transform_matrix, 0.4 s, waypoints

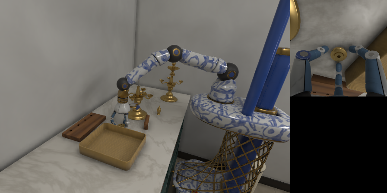R 585 305 18, 0 5 -100, 1 100 5, 61, tips 0 -38 147, 33 20 147, -33 19 147. Base. Camera 203 1038 555, 30 -87 -39, -93 -35 7
matrix: -1.000 0.010 0.003 0.585 0.010 0.999 0.049 0.305 -0.003 0.049 -0.999 0.018; gripper: 0.061; thumb: 0.000 -0.038 0.147; index: 0.033 0.020 0.147; middle: -0.033 0.019 0.147
base: 0.000 0.000 0.000

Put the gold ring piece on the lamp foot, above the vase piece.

matrix: -1.000 0.010 0.004 0.585 0.010 0.999 0.050 0.305 -0.003 0.050 -0.999 0.019; gripper: 0.043; thumb: 0.000 -0.030 0.147; index: 0.024 0.014 0.147; middle: -0.025 0.014 0.147
